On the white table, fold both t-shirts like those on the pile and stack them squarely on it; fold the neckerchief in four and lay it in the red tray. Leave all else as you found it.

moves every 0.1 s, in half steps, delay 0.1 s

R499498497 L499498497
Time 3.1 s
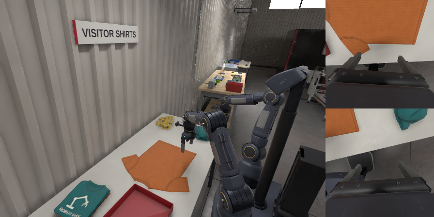C523 R620666547500600500557500582110e667581490 L550677496500600500557500582110e564589424

R495500497 L500500493
R487506494500500500491 L501504484500500500491
R476512489 L499508473
R467516488500498500483 L498510467500498500492
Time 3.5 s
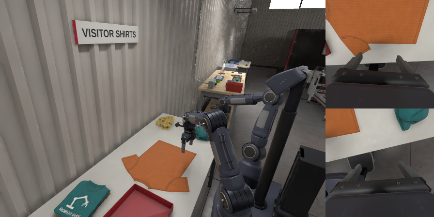C523 R617667546500600500557500582108e666581491 L550678493500600500557500582101e564588422

R457522486 L496516459
R450528486502498501490 L496522452500498500490
R445534482502498501500 L498526446500498500500
R442538483500496500490 L498528446500496500490
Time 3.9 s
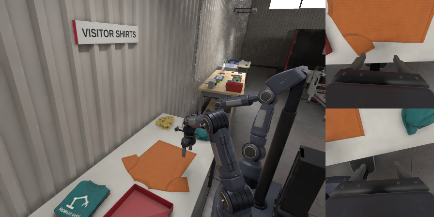C523 R607673543500600500556500583084e661582497 L550682484500600500556500583083e564586417

R443542484 L498532446
R443546484500498500490 L498538446500498500490
R446548483502498501500 L498538448502498501500
R450548486502496501490 L499538451500496500490
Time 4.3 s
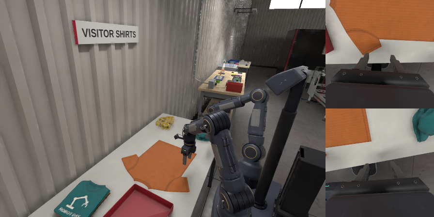C523 R595683540500600500554500584063e652584506 L549690473500600500554500584063e563584412

R454550486 L498538456
R456552487500498500500 L499540458500496500500
R457552488500498500500 L501542460
R461552491501498503487 L501542462500498500487
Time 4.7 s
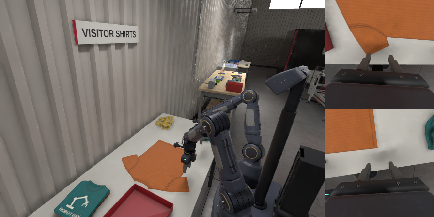C523 R585695538501600500553500585053e641588513 L549699464500600500552500585052e562584411

R465554491501498503500 L500544464500498500500
R467558492 L499548468
R469558492500498500500 L502548472
R473558494 L502548475
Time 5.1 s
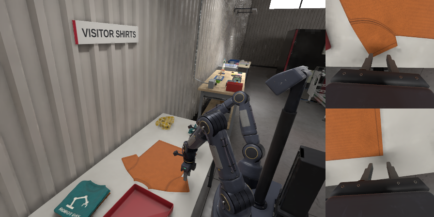C523 R577707537500600500552500586040e631594519 L548709458500600500551500586039e559586414

R479552496 L502544479
R486546496 L501540484
R491534496 L502530487
R492526497 L502520489
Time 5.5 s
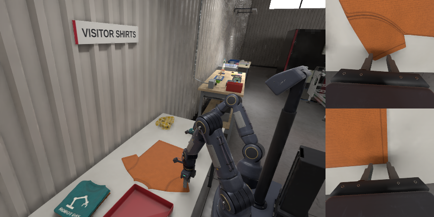C523 R574718536500600500551500586040e623599522 L549718454500600500551500586039e557590419

R495514497 L502512494
hold
R501500498
hold
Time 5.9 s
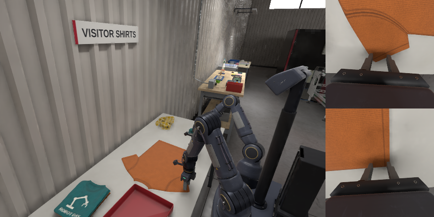C523 R573720536500600500551500586040e621600523 L549720454500600500551500586039e557590420

hold
hold
hold
R502496497 L501498498
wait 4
R501500498 L501500498
R501502498 L501502498
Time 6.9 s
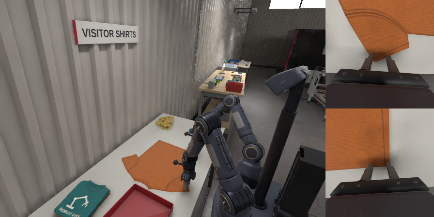C523 R573719536500600500551500586040e621600523 L549719454500600500551500586039e557590420

R501504498 L501504498
R501504498 L499506497
R501504498
R501504498 L501504498
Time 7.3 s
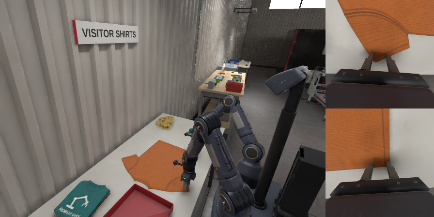C523 R573721536500600500551500586040e621601523 L549721454500600500551500586039e556591421

R501504498 L501504498
R501504498502500501495 L501504498500500500495
R499504497 L501504498
R498502496500500500490 L501504498500500500490
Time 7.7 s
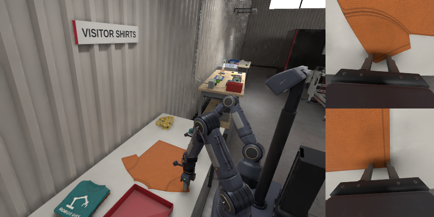C523 R573722536500600500551500586040e620601523 L549722454500600500551500586039e556592422

R499500494
R499500494500500500490 L501500498500500500495
R499502494500500500495 L501502498
R499504494500500500490 L501504498502500501495
